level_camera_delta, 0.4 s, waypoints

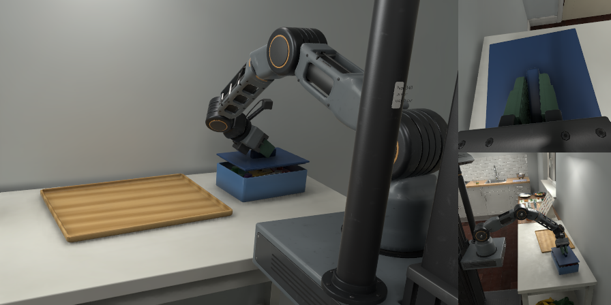R 127 376 1369, 70 57 43, 52 0 -85, 16. Base. Camera 493, 2 28 96, 100 -7 0

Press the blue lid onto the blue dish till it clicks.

R500525499500500500484 B500500500
